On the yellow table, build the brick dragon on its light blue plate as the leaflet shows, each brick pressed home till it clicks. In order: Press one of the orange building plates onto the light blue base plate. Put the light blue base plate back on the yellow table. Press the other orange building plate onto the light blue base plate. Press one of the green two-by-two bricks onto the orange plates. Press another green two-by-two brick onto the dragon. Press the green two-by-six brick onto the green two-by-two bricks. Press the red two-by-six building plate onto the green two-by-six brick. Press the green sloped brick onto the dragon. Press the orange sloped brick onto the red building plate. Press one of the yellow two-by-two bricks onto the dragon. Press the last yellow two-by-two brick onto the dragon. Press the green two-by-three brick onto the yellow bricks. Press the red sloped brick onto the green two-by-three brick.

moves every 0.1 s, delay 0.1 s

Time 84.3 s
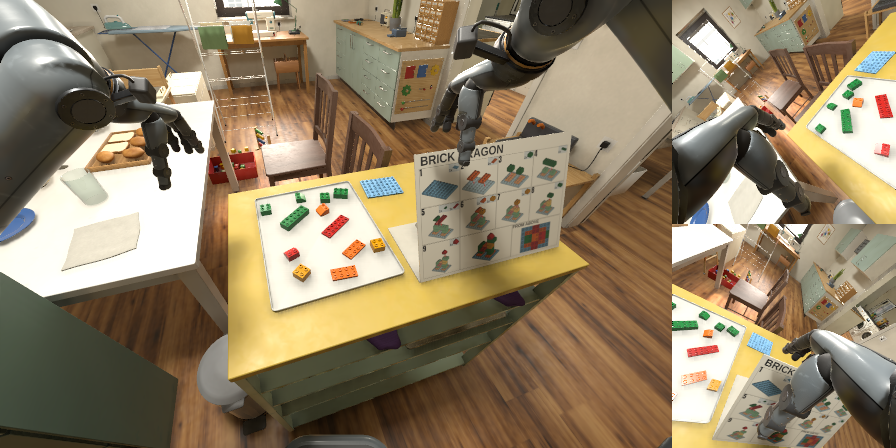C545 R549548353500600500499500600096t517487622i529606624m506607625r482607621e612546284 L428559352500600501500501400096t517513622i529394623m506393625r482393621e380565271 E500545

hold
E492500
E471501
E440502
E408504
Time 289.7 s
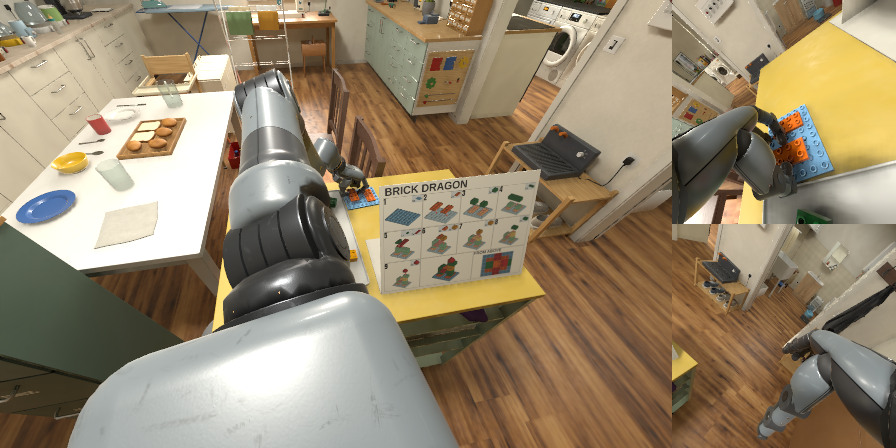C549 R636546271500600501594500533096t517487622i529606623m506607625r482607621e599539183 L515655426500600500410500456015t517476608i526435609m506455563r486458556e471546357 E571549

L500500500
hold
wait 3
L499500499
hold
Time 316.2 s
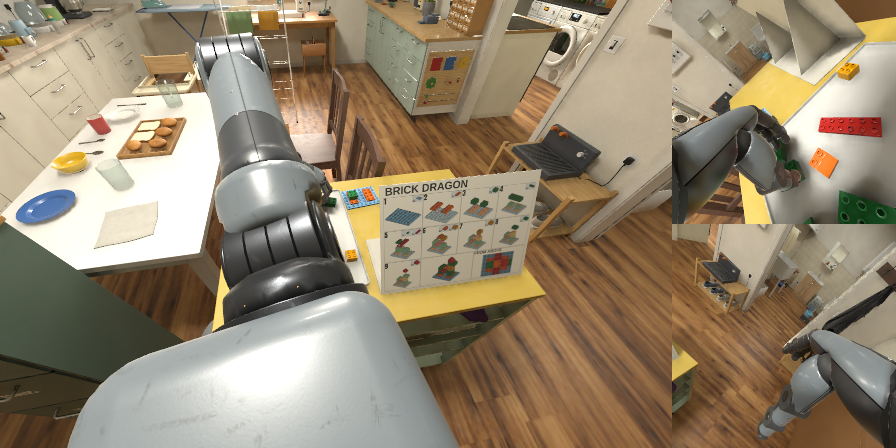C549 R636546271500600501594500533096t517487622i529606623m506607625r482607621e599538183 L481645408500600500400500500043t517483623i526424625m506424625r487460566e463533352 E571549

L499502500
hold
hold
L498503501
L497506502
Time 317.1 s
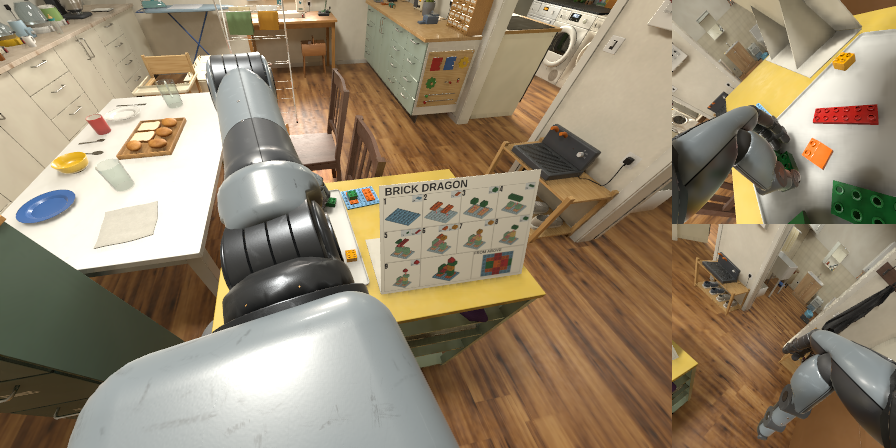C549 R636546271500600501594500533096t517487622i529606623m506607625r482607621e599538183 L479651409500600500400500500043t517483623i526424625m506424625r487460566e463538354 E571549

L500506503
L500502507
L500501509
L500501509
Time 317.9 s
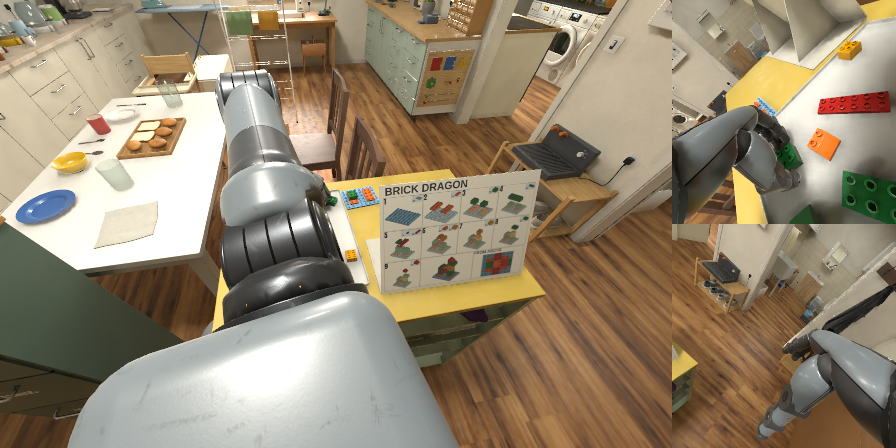C549 R636546271500600501594500533096t517487622i529606623m506607625r482607621e599538183 L480654413500600500400500500043t517483623i526424625m506424625r487460566e464544355 E571549

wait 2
Lt500495500i499506500m500506500
Lt500489500i499511500m500511500
Lt500489500i499512500m500512500
Lt500490500m500507500
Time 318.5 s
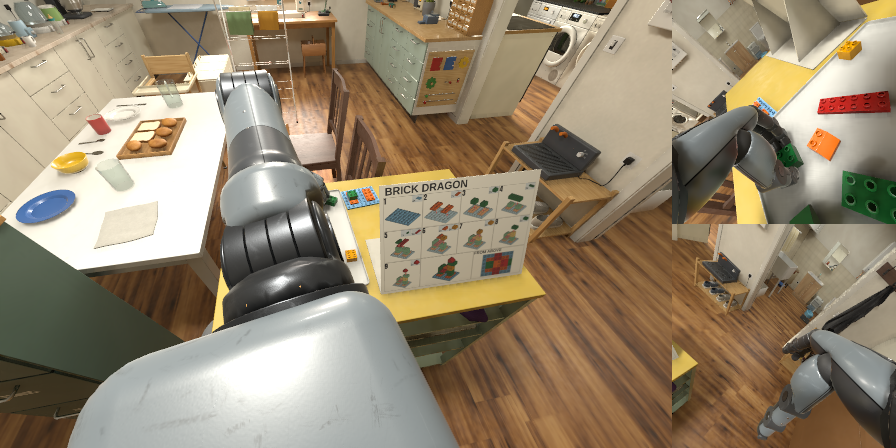C549 R636546271500600501594500533096t517487622i529606623m506607625r482607621e599538183 L479654413500600500400500500030t517477623i526431625m506431625r487460566e464545355 E571549

Lt500496499i500502499m500502499
Lt501485496i500507498m500506497r500499498
Lt503475492i499512496m500511495r500500497
Lt503472491i499514496m500513495
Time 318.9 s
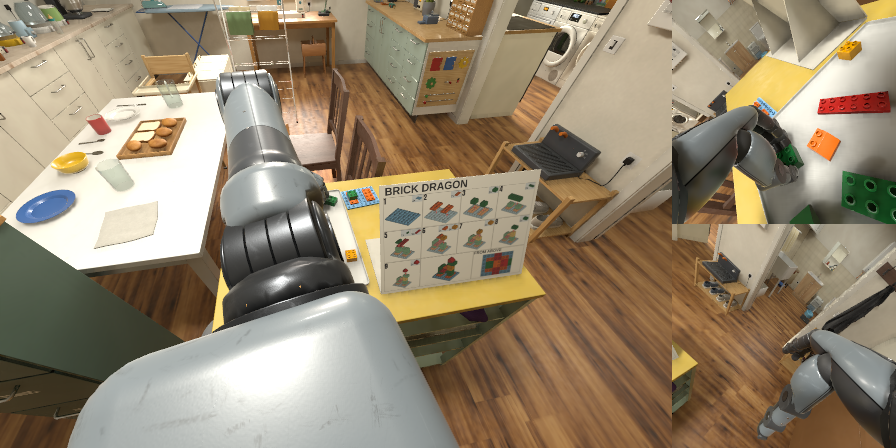C549 R636546271500600501594500533096t517487622i529606623m506607625r482607621e599538183 L479653413500600500400500500027t517476624i525432625m506432625r487460565e464544355 E571549

L500496500t503471490i499516495m500515494r500500497
L500488500r500500497
L503479501
L509472502500499500500r500500497
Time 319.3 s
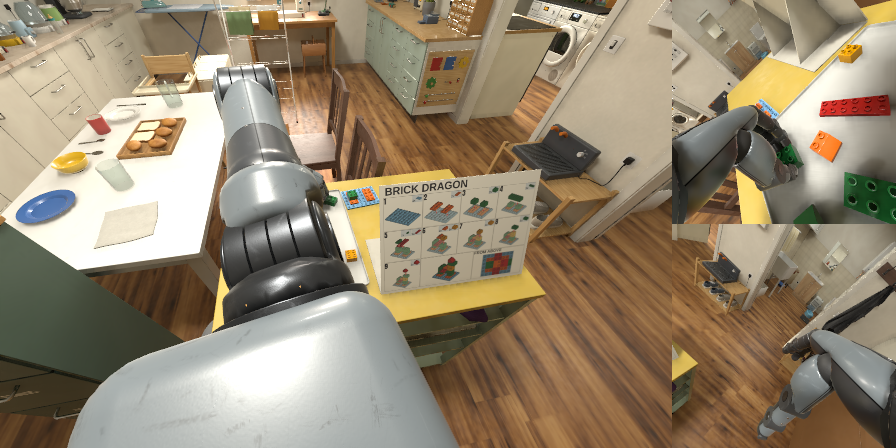C549 R636546271500600501594500533096t517487622i529606623m506607625r482607621e599538183 L480650413500600500400500500026t516475623i525433625m506433625r487460561e464543355 E571549

L521470506500497500500
L536475510500495500500
L546482513499493500500r500499498
L550488516500493500500
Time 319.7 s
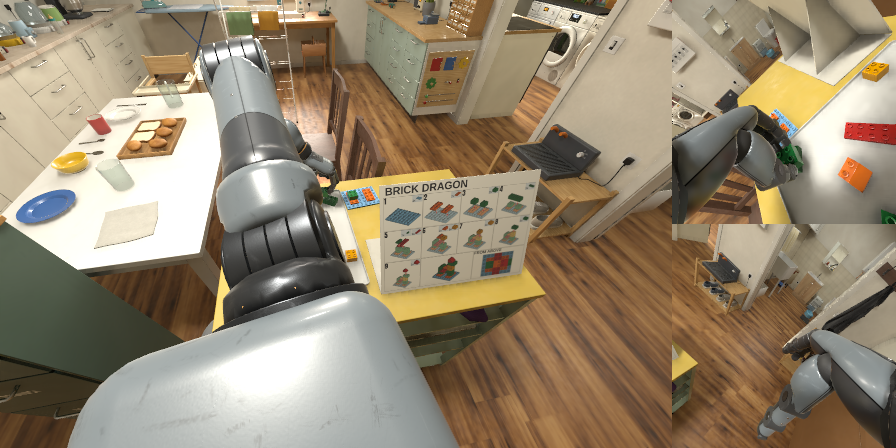C549 R636546271500600501594500533096t517487622i529606623m506607625r482607621e599539184 L491639417500600500400500495026t516475623i525433625m506433625r487460559e464534353 E571549

L551494516500493500500
L552499515500493500500r500499499
L551504515500494500500
L548508514501494500500
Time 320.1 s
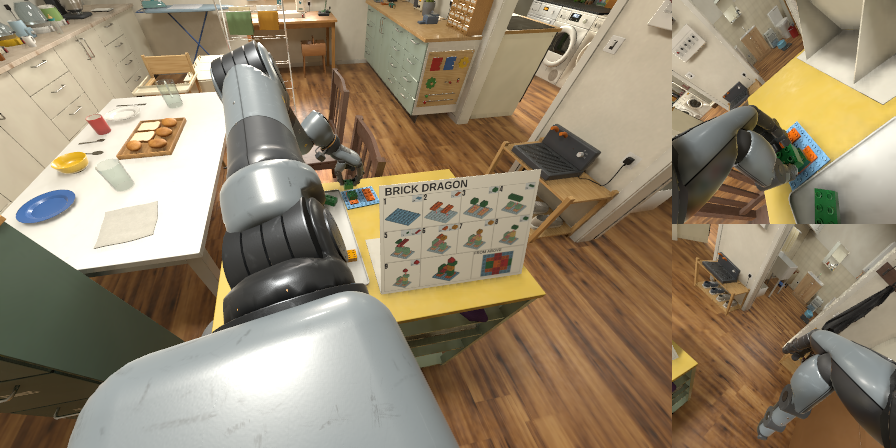C549 R636546271500600501594500533096t517487622i529606623m506607625r482607621e599538183 L513637423499600499401499484026t516475623i525433625m506433625r487458557e466537355 E571549

L540513512501493499500e518520507
L530518508501493499500
L519519505501495500500
L507517502501496500500
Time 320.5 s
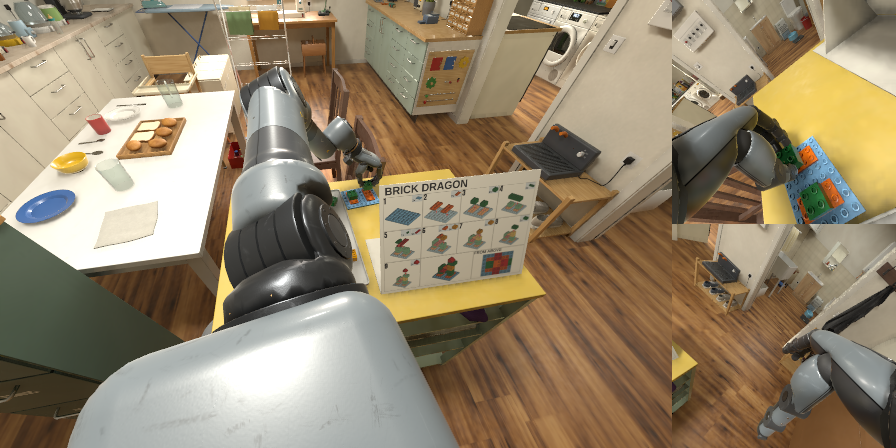C549 R636546271500600501594500533096t517487622i529606623m506607625r482607621e599538183 L528643428500600500403500475026t516475623i525433625m506433625r487458557e473546358 E571549

L501511500
hold
L499501500500500500500
hold
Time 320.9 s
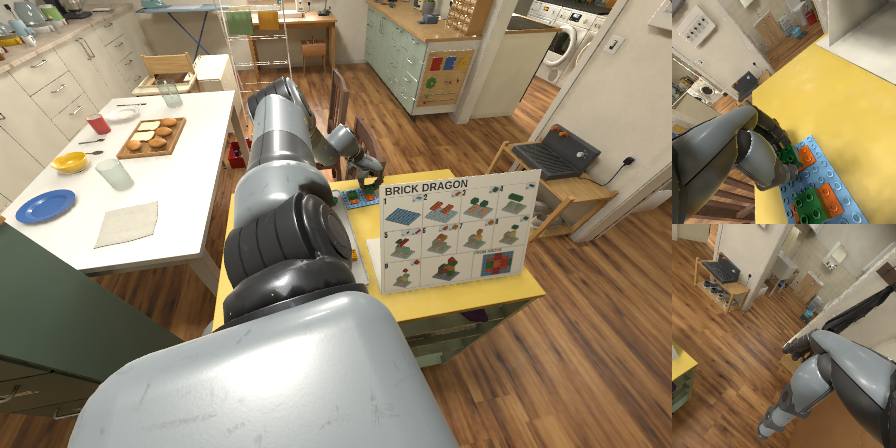C549 R636546271500600501594500533096t517487622i529606623m506607625r482607621e599538183 L529647428500600500404500472026t516475623i525433625m506433625r487458557e475550359 E571549

hold
L501503500500501500500
L502507500
L501507500500501500500
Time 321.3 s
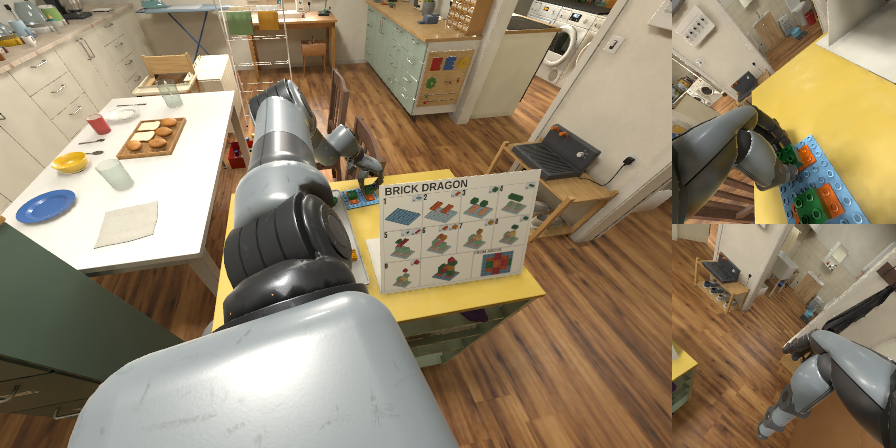C549 R636546271500600501594500533096t517487622i529606623m506607625r482607621e599538183 L530648428500600500404500473026t516475623i525433625m506433625r487458557e476551359 E571549

L500505500t504472490r500499499
L500505501
L500507500
L500512499
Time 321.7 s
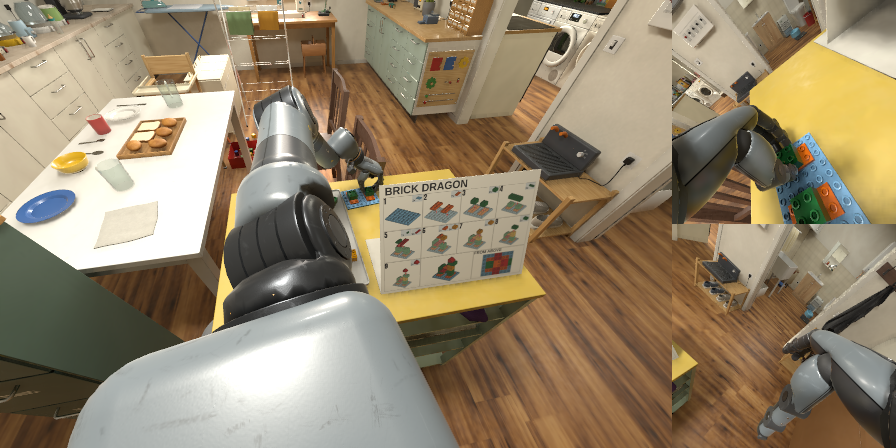C549 R636546271500600501594500533096t517487622i529606623m506607625r482607621e599538184 L530650429500600500404500474026t517475623i525433625m506433625r486457556e477553359 E571549

L500517499
L500515500
L499514499
hold
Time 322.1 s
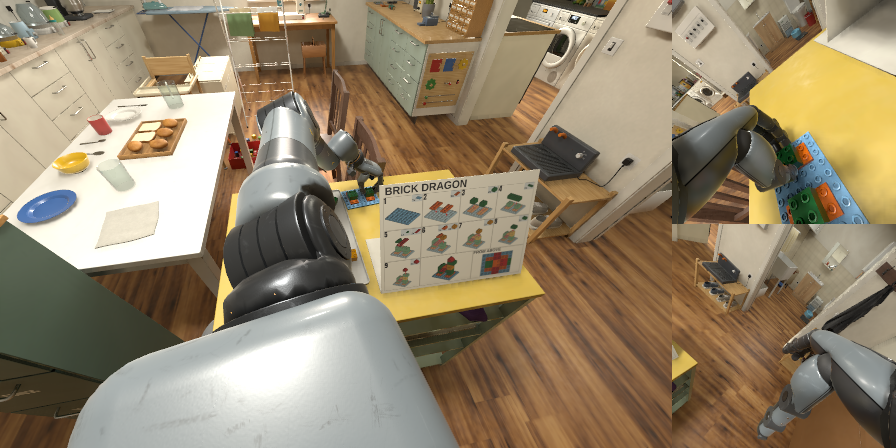C549 R636546271500600501594499533096t517487622i529606623m506607625r482607621e599539185 L530652430501600501404501473026t516475623i525433624m506433624r486457556e478556360 E571549

hold
L500506499t501485497i499508499m500507498
L500499499500500500500t500499500i500500501m500501500
L500498500t500501500i500499500m500499500
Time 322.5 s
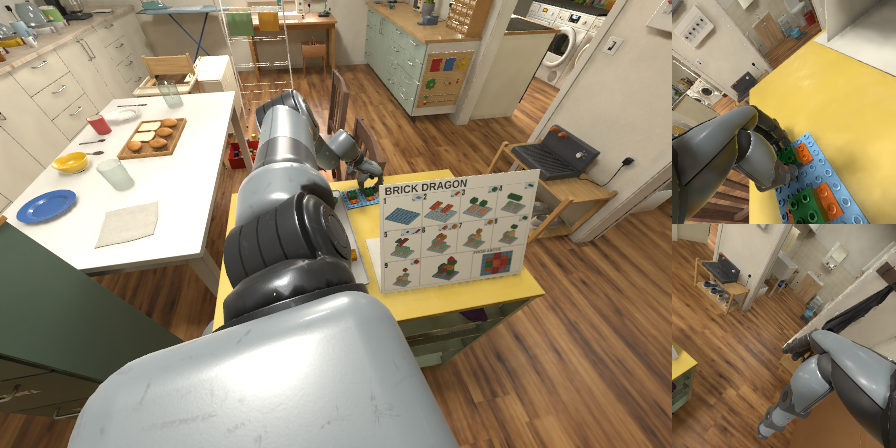C549 R636546271500600501594499533096t517487622i529606623m506607625r482607621e599539184 L530651429501600501404501473027t516476623i525433625m506433624r486457556e477555359 E571549

L500497500t500501500i500498500m500498500
L500491499t500501499i500498499m500498499
L499484498500501500500t500502500i500498500m500498500
L496482495500506500500t500506500i501493500m500493500r500502504
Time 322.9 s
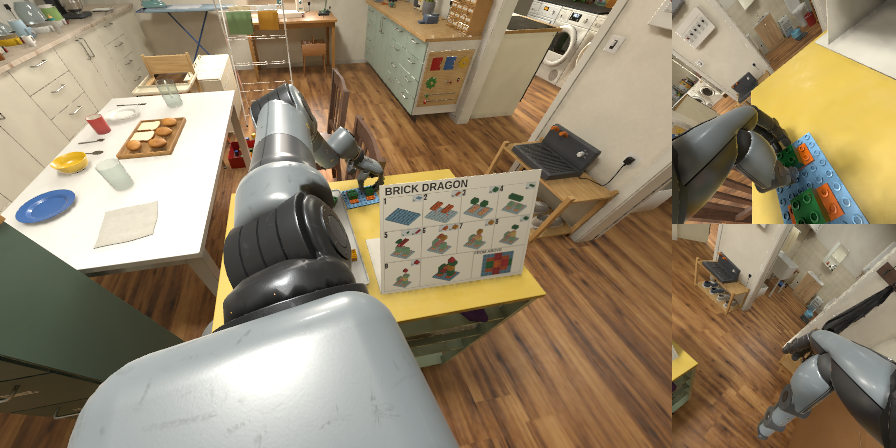C549 R636546271500600501594500533096t517487622i529606623m506607625r482607621e599538183 L530649429501600501404501473031t516478623i526431625m506431624r486457556e476552359 E571549

L492484491500512500500r500503506
L487489488500521500500t501504500r500502507
L484493485499529500500t501501500r500501506
L483496484499533500500r500500504
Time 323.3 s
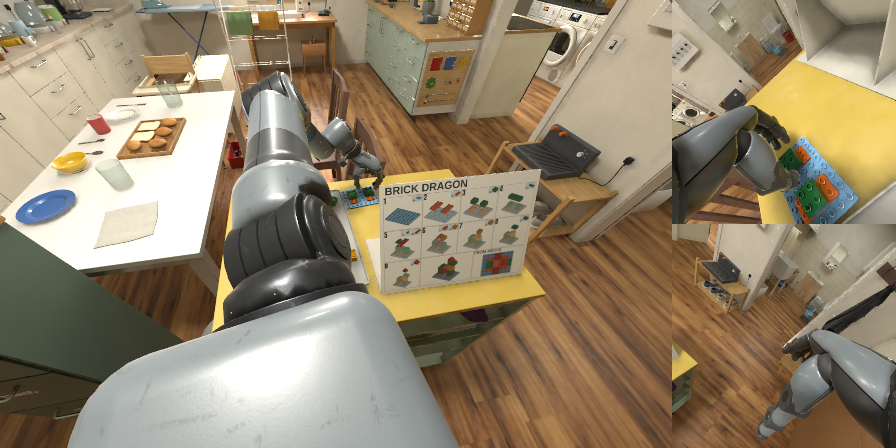C549 R636546271500600501594500533096t517487622i529606623m506607625r482607621e599538184 L526643424501600501400501497043t517483623i526424625m506424624r487460563e474548358 E571549

L482498485499533500500r500500503
L482499485499533500500
L481498485499533501500
L481498485499533501500
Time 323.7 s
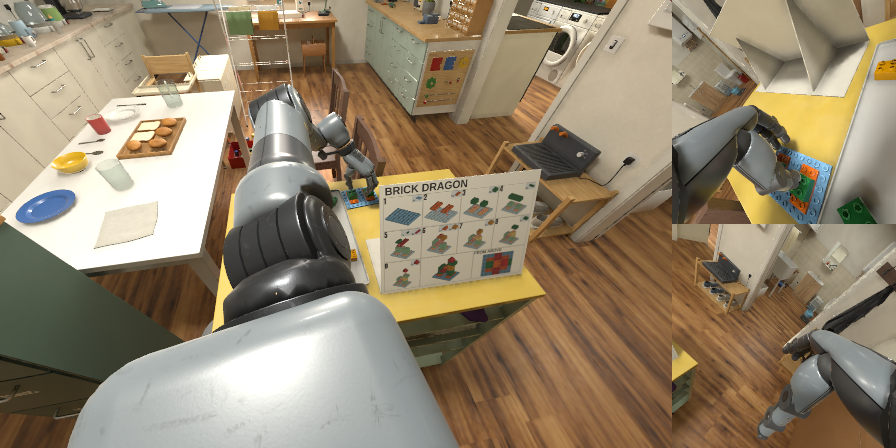C549 R636546271500600501594500533096t517487622i529606623m506607625r482607621e599538183 L518642418501600501411501545043t517483623i526424625m506424624r487460566e475552358 E571549

L482498486499533500500
L481499487499534500500
L481499487499534501500
L480499487499533501500
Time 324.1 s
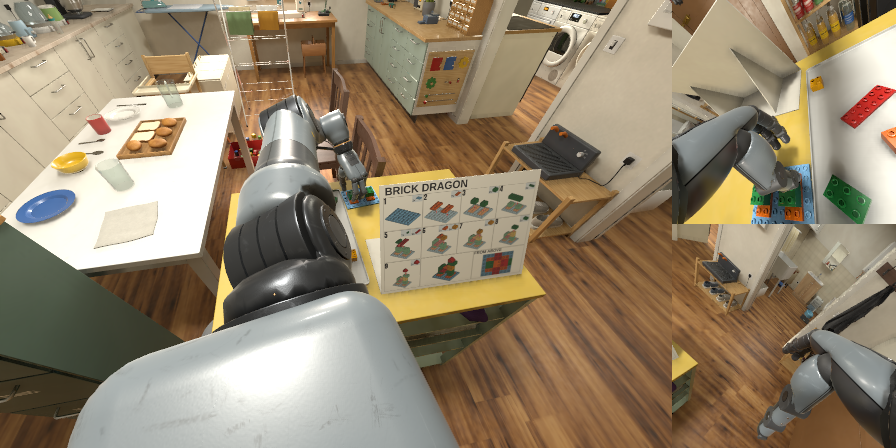C549 R636546271500600501594500533096t517487622i529606623m506607625r482607621e599538183 L510641412501600500443501582043t517483623i526424625m506424624r487460566e478557359 E571549

L480499487499533501500
L480499488499533500500
L480499489500533500500
L479499489500534501500
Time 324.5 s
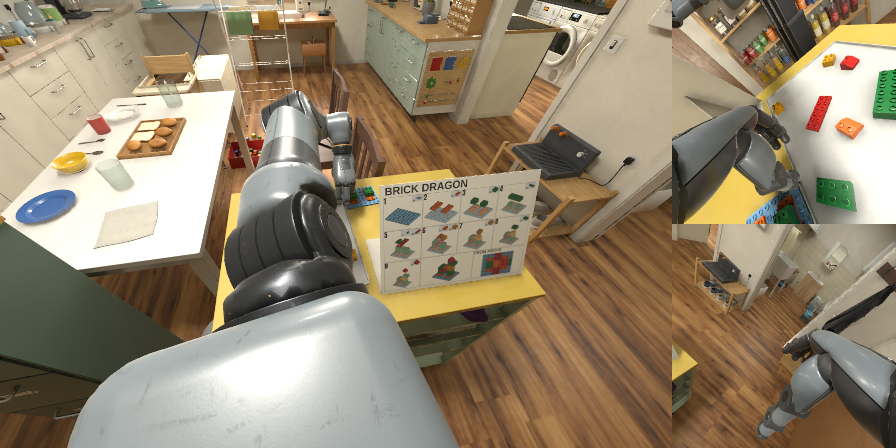C549 R636546271500600501594500533096t517487622i529606623m506607625r482607621e599538183 L502641407501600499488501599043t517483623i526424625m506424624r487460566e479555359 E571549

L479499489500534501500
L480499490499533500500e495480498
L479499491499533500500e494480498
L479500491500533500500e491480497
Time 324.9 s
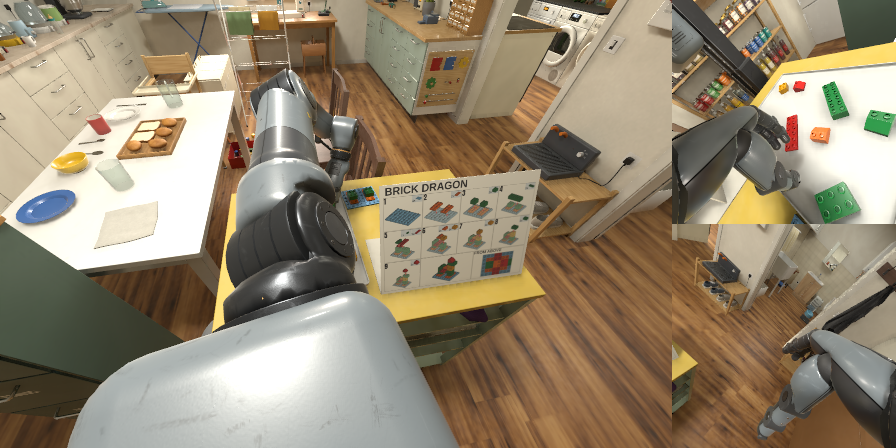C549 R636546271500600501594500533096t517487622i529606623m506607625r482607621e599539183 L492641402501600499537500593043t517483623i526424625m506424624r487460566e477547359 E571549

L478500491500533500500
L478500492500533500500
L479499493500533501500
L479500493500533501500
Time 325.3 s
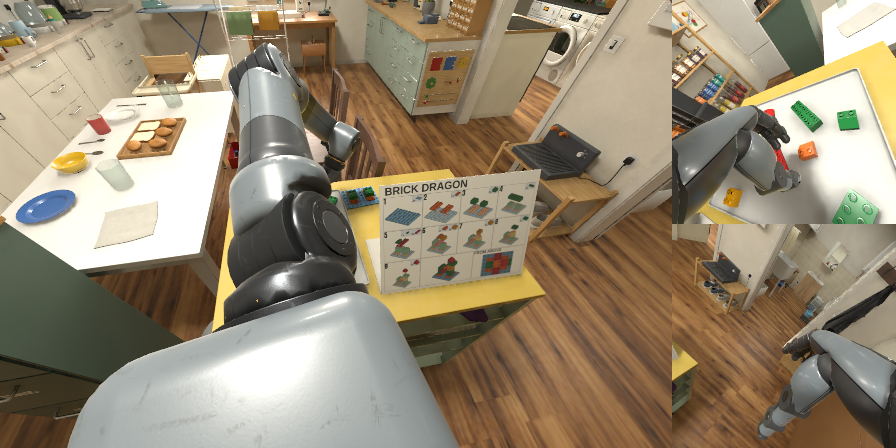C549 R636546271500600501594500533096t517487622i529606623m506607625r482607621e599538183 L483641398501600500577500564043t517483623i526424625m506424624r487460566e472538357 E571549

L478500493500533500500
L477501493499532500500
L478501494499532500500
L478501494500532500500
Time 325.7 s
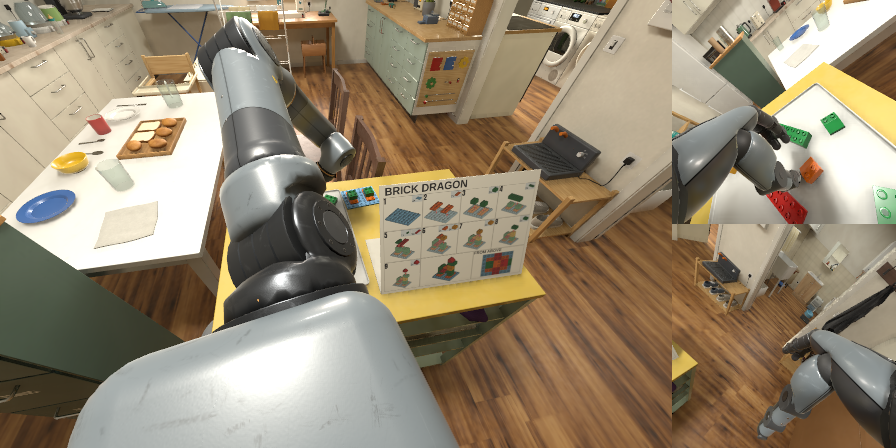C549 R636546271500600501594500533096t517487622i529606623m506607625r482607621e599538183 L474641396500600500597500525043t517483623i526424625m506424624r487460566e465530353 E571549

L478501495500532500500
L478502495500532500500
L477503496500533500500
L478504496500532500500e487487487
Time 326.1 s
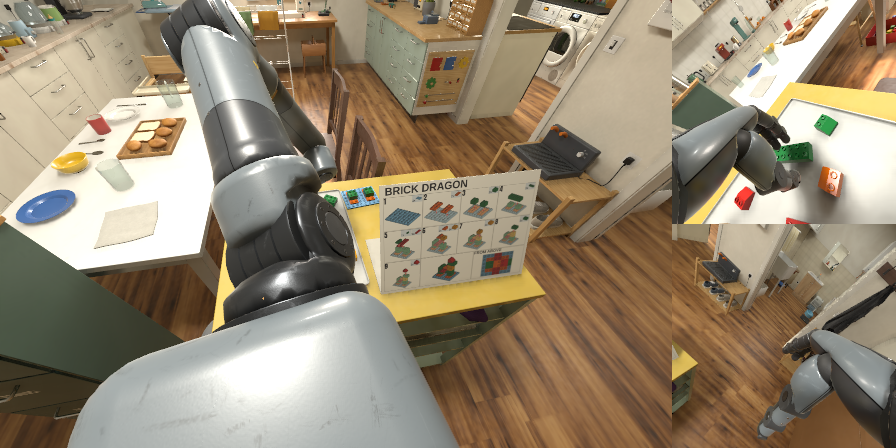C549 R636546271500600501594500533096t517487622i529606623m506607625r482607621e599538183 L464642394500600500595500470043t517483623i526424625m506424624r487460566e460523348 E571549

L479505496500529499500e490489489
L485508498500521499500
L489509499500513500500
L496507499500506500500
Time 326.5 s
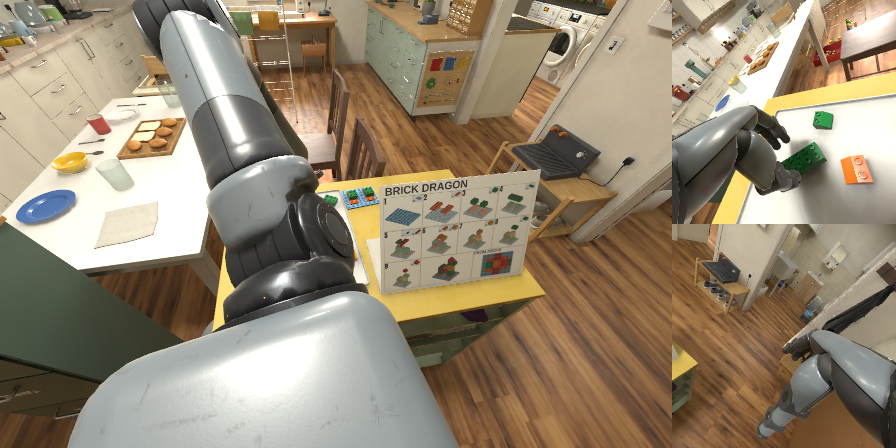C549 R636546271500600501594500533096t517487622i529606623m506607625r482607621e599539184 L456645393500600500578500437043t517483623i526424625m506424624r487460566e457518344 E571549

hold
L500500500
hold
L500500500
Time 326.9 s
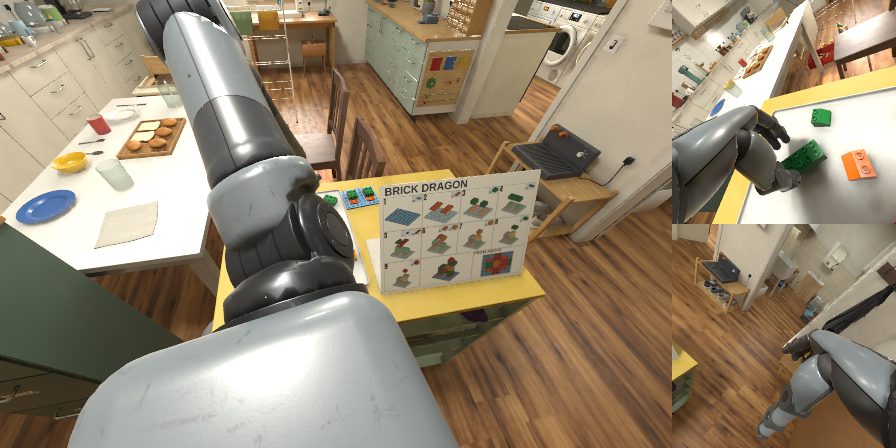C549 R636546271500600501594500533096t517487622i529606623m506607625r482607621e599539183 L455647392500600500575500434043t517483623i526424625m506424624r487460566e457519344 E571549

L501504500
L501509499500499500500
L501512499
L500513500
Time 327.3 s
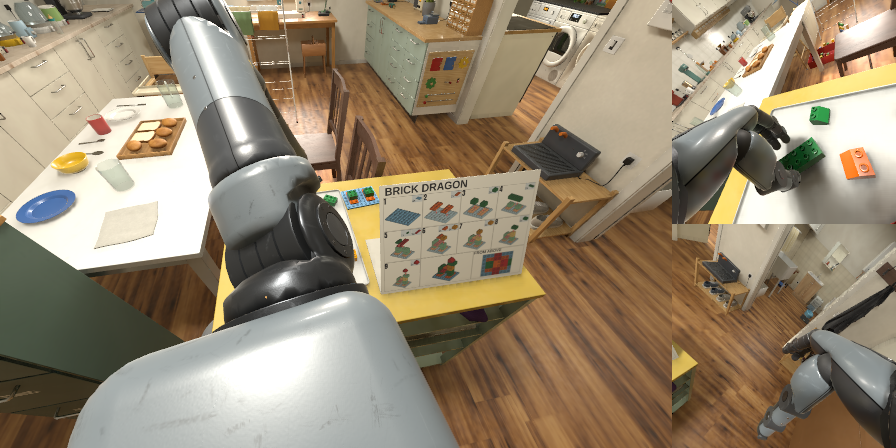C549 R636546271500600501594500533096t517487622i529606623m506607625r482607621e599539183 L455649392500600500576500435043t517483623i526424625m506424624r487460566e458520345 E571549

L500512500
L500510499
L500506499
L499503500
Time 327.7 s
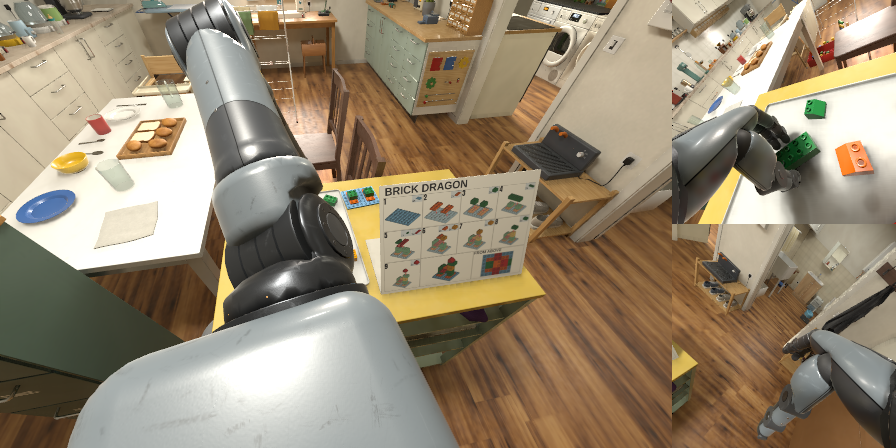C549 R636546271500600501594500533096t517487622i529606623m506607625r482607621e599539183 L455654392500600500576500435043t517483623i526424625m506424624r487460566e460524348 E571549

hold
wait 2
Lt500495500i499506500m500505500
Lt500489500i499512500m500511500
Lt500489500i499513500m500512500
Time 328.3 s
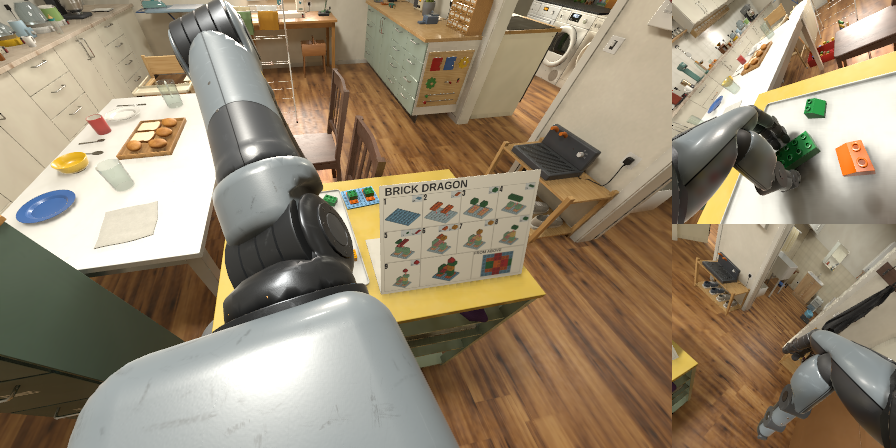C549 R636546271500600501594500533096t517487622i529606623m506607625r482607621e599539183 L455654392500600500576500435042t517483623i526425625m506425624r487460566e460525349 E571549

Lt500490500i499506500m500510500
Lt500496499i500503499m500501499
Lt501485496i499508497m500505497r500500498
Lt502475492i499513496m500510495r500500497
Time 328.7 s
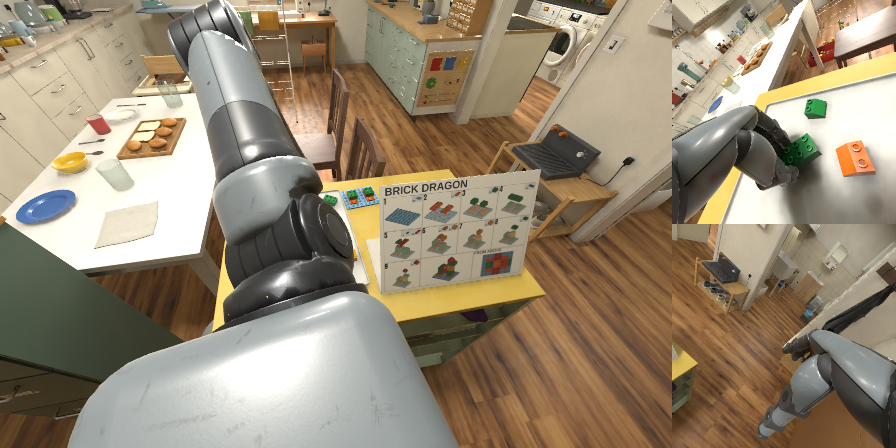C549 R636546271500600501594500533096t517487622i529606623m506607625r482607621e599539183 L455654392500600500576500435028t517477624i525433625m506433626r487460566e460525349 E571549

Lt503472491i499514496m500512495
L501496501t503471491i499516495m500514495r500500497
L502488502t504472491i499517495r500500497
L508483509500503500500
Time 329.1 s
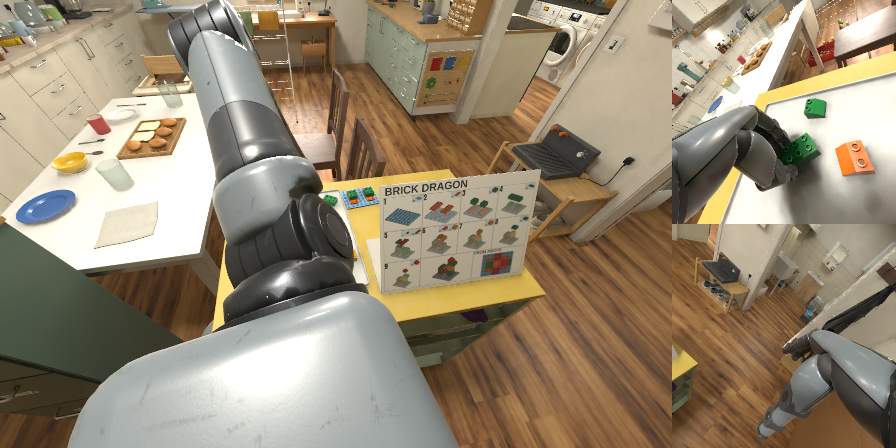C549 R636546271500600501594500533096t517487622i529606623m506607625r482607621e599539183 L455654392500600500576500435026t516475623i525433625m506432624r487460563e460524348 E571549

L517483519500506500500r500500497
L527485528500508500500
L535487534500510500500
L541490535500511500500i499516495r500499498
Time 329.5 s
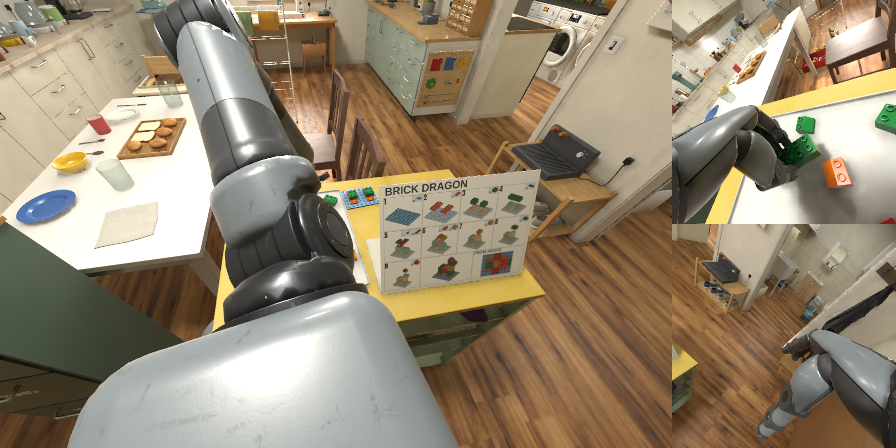C549 R636546271500600501594500533096t517487622i529606623m506607625r482607621e599539184 L463647400500600500571500430026t516476623i525434625m506433625r487460560e459522347 E571549

L544490533501511500500
L546491529501511500500
L547491526500511500500r500499499
L550492524500511500500
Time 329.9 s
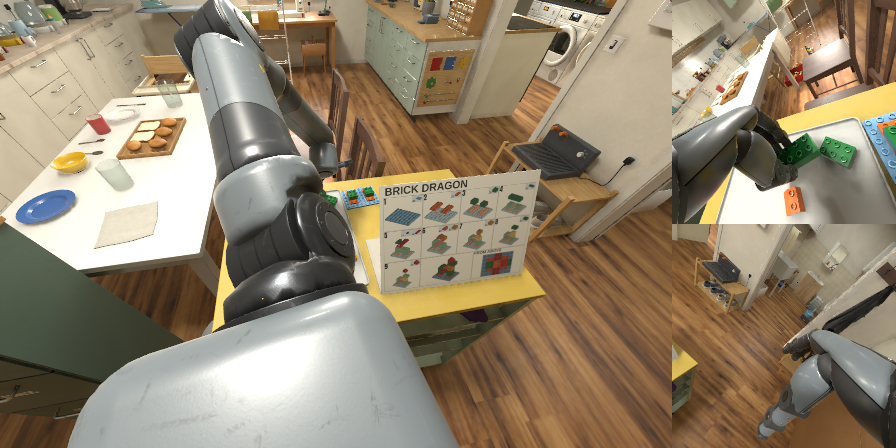C549 R636546271500600501594500533096t517487622i529606623m506607625r482607621e599539183 L481643414500600500559500419026t516476623i525434625m506433625r487459558e462526350 E571549

L551494521501511500500
L552496517501511500500
L551496514501511500500
L546499509500511499500
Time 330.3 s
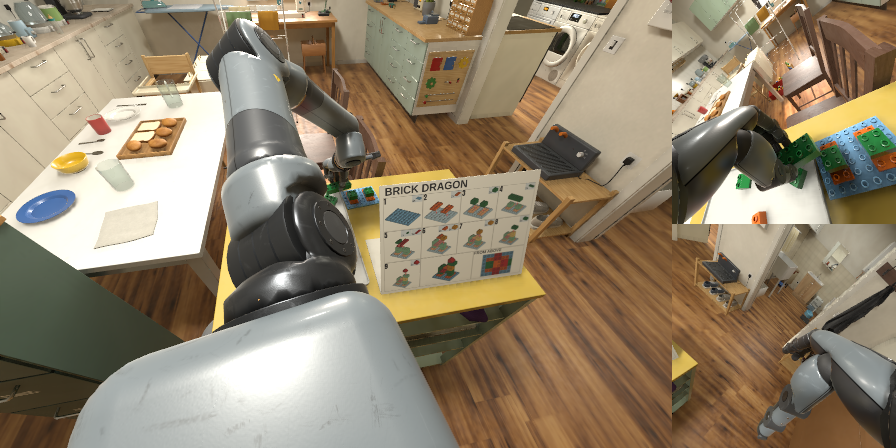C549 R636546271500600501594500533096t517487622i529606623m506607625r482607621e599539183 L503640423500600500544500410026t516476623i525434625m506433625r487458557e469532354 E571549

L540502505500511499500
L529505503501509500500
L515509501501506500500e510506503
L506509500e508503502
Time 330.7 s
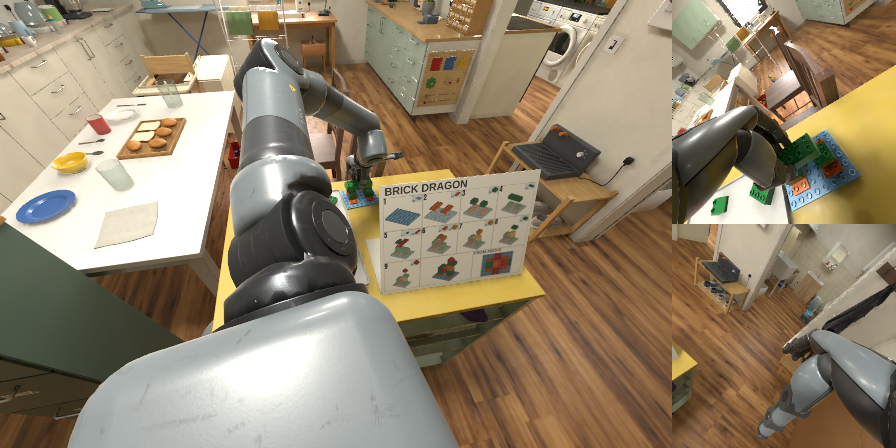C549 R636546271500600501594500533096t517487622i529606623m506607625r482607621e599539183 L520641426499600500530500405026t516476623i525434625m506433625r487458557e475538357 E571549

hold
hold
hold
hold
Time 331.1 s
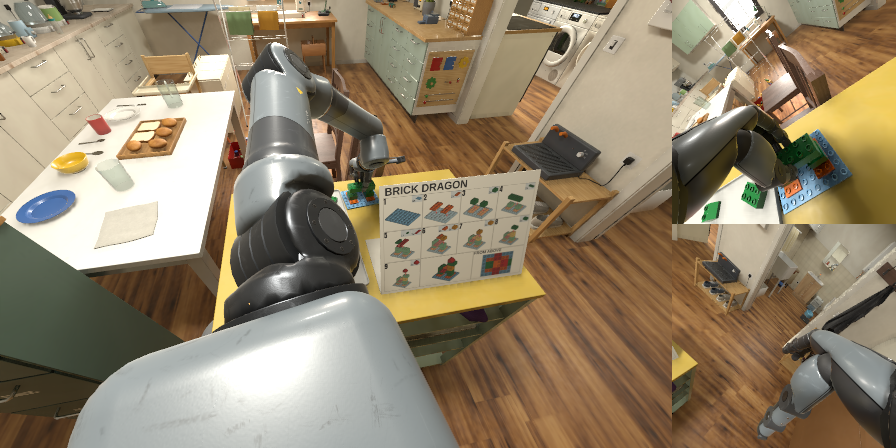C549 R636546271500600501594500533096t517487622i529606623m506607625r482607621e599539183 L522643426500600500528500404026t516476623i525434625m506433625r487458557e477539358 E571549

L500504501500499500500
L500509502500498500500
L500508501
L500505500500499500500
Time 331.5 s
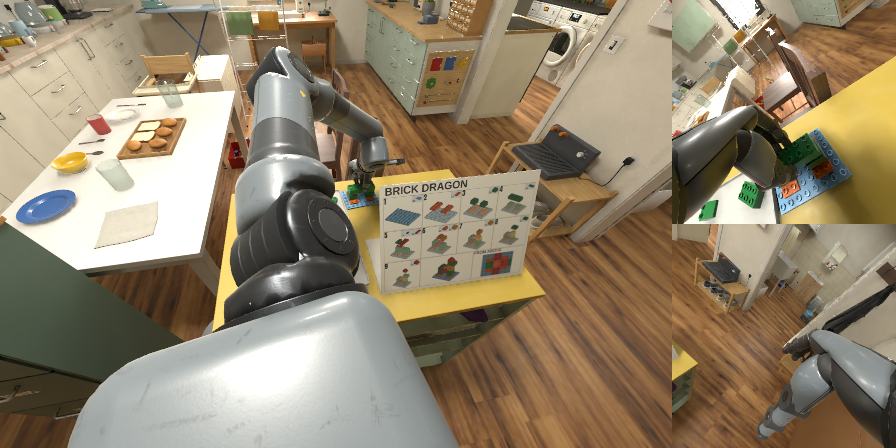C549 R636546271500600501594500533096t517487622i529606623m506607625r482607621e599539183 L522645427500600500530500404026t516476623i525434625m506433625r487458557e478540358 E571549

L500504500
L499504500
hold
hold
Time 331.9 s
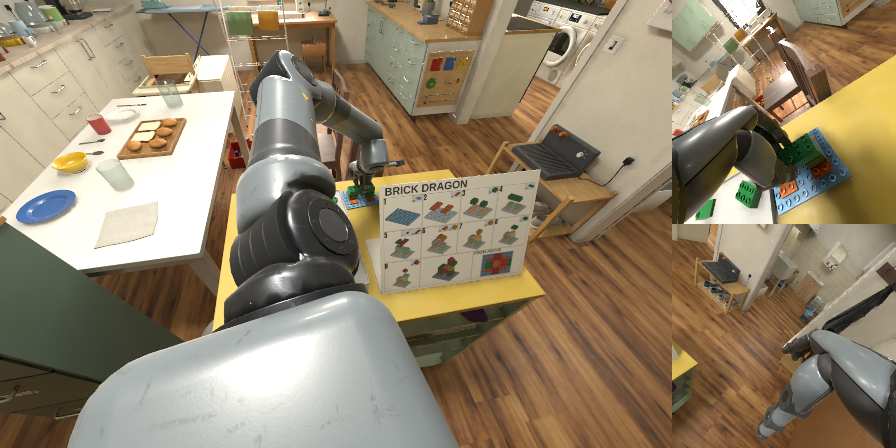C549 R636546271500600501594500533096t517487622i529606623m506607625r482607621e599539184 L522646427500600500530500405026t516476623i525434625m506433625r487458557e479541359 E571549

L500503500
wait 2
L500505500t505471490r500499499
L500508500
L500514500
L499519500
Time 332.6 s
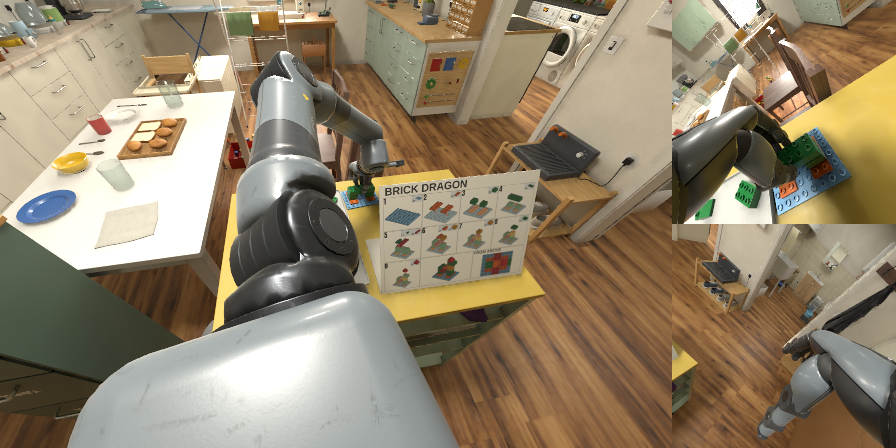C549 R636546271500600501594499533096t517487622i529606623m506607625r482607621e599539184 L522647428500600500530500405026t517475623i525434625m506433624r486457556e479542359 E571549

L499518500
Lt503472491
L500516499
hold
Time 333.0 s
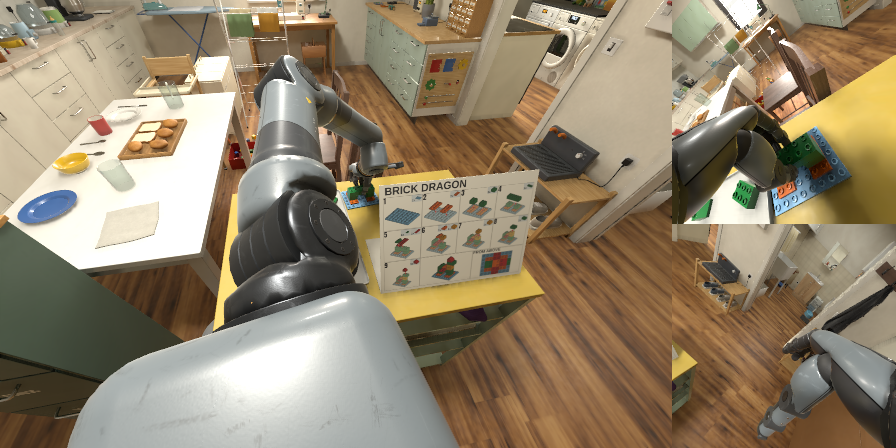C549 R636546271500600501594499533096t517487622i529606623m506607625r482607621e599539185 L522648429501600501530501405026t517476623i525434625m506434624r486457556e480543361 E571549

L500514499t502478494i499512497m500510497
L500506499t501492499i500504499m500504499
L500498500500500500500t500501500i500499500m500499500
L500497500t500501500i500499500m500499500
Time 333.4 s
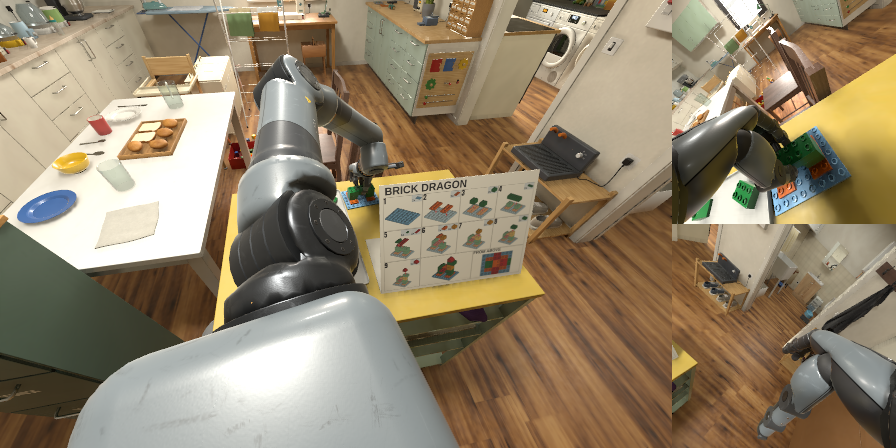C549 R636546271500600501594499533096t517487622i529606623m506607625r482607621e599539184 L522648428500600501530501405027t516476623i525434625m506433624r486457556e480542360 E571549

L500496500t500501500i500498500m500498500
L500491499t500501500i500498500m500498500
L500486499t500505500i501493500m500495500r500501502
L500482499t501506500i501492500m500493500r500501505
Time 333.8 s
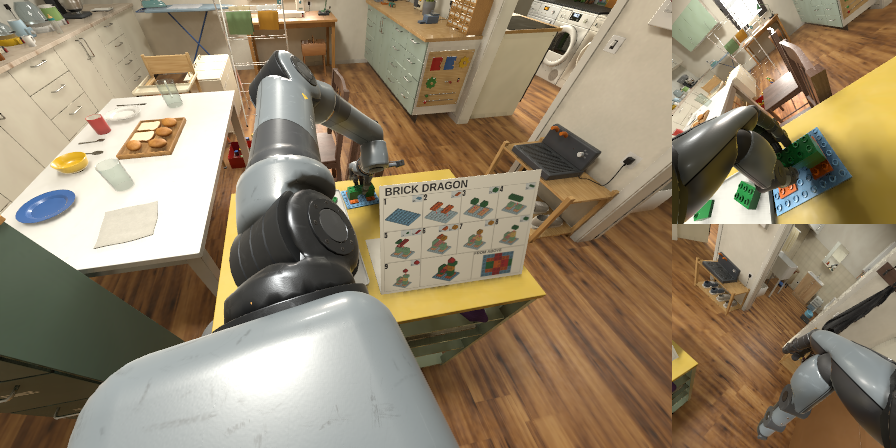C549 R636546271500600501594500533096t517487622i529606623m506607625r482607621e599538183 L522646427500600501530501405031t516479624i525432625m506431624r486457556e478541358 E571549

L500480500t501504500r500501505
L500482501r500501505
L500487500r500501505
L500493500t500499500r500501505
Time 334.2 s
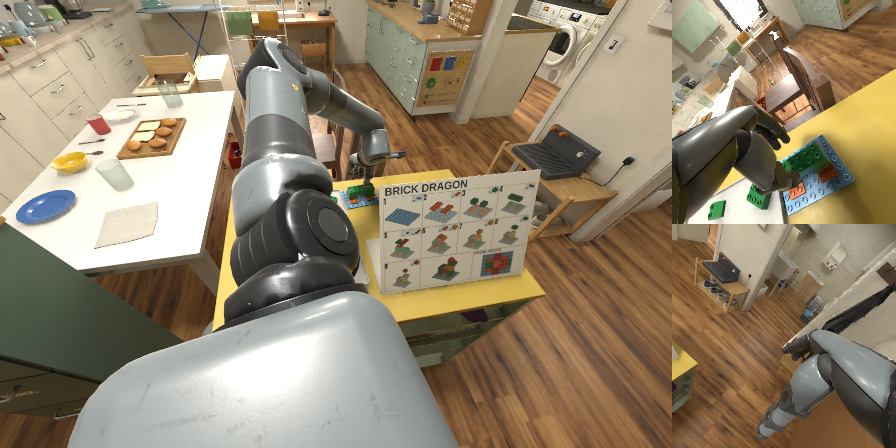C549 R636546271500600501594500533096t517487622i529606623m506607625r482607621e599539183 L522638427500600501530501405043t517484623i526424625m506424624r487458561e475537357 E571549

hold
hold
hold
Lt500501500i500498500
Lt500507501i501491501m500509497
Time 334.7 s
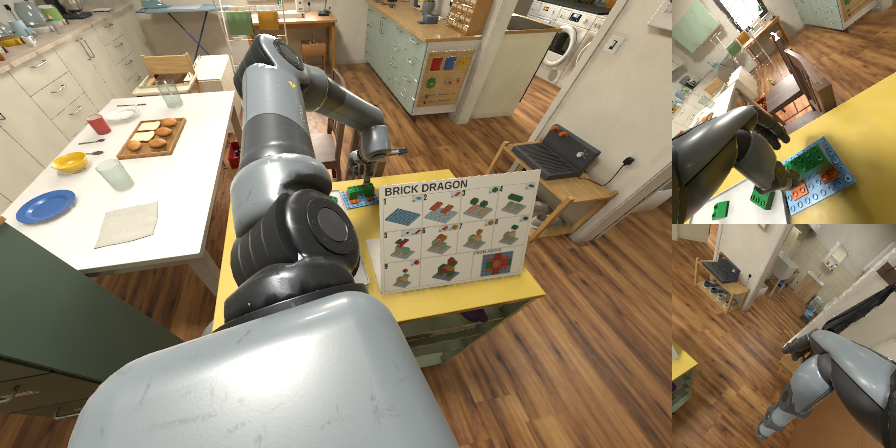C549 R636546271500600501594500533096t517487622i529606623m506607625r482607621e599539183 L522636427500600501530501405043t517483623i526424625m506424624r487459566e474536357 E571549

L500500499t500518501i502484501m500524480
Lt500525499i502477499m500531461
Lt500521498i502480498m500520462
Lt500514497m500509475
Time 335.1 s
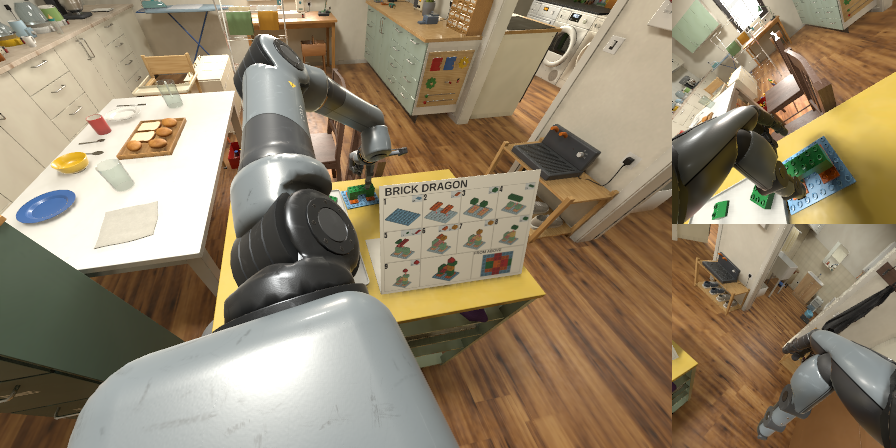C549 R636546271500600501594500533096t517487622i529606623m506607625r482607621e599539183 L522637427500600501530501405059t517503624i528403625m506453595r487459566e474536357 E571549

Lm500501488
Lm500501493
hold
hold
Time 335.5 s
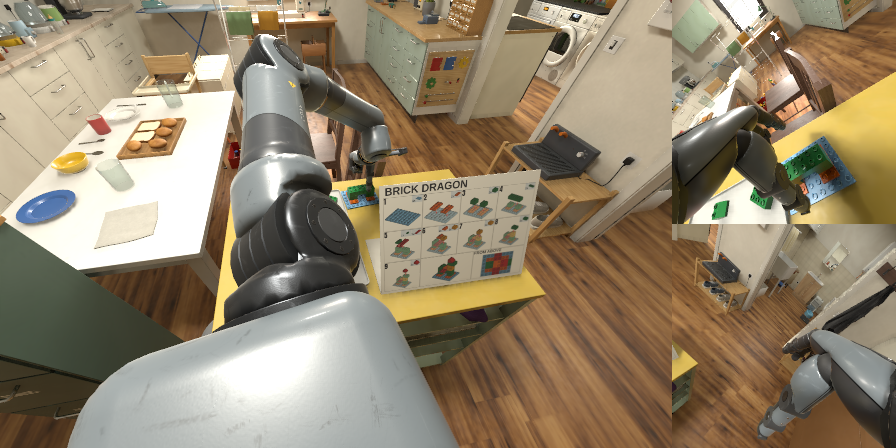C549 R636546271500600501594500533096t517487622i529606623m506607625r482607621e599539183 L522637427500600501530501405071t517512622i529395624m506456576r487459566e474536357 E571549

hold
hold
L497496496500493500500t500490502i500502501
L494493492500485500500t500485502i499508501
L491494489500476500500t500483497i499511501
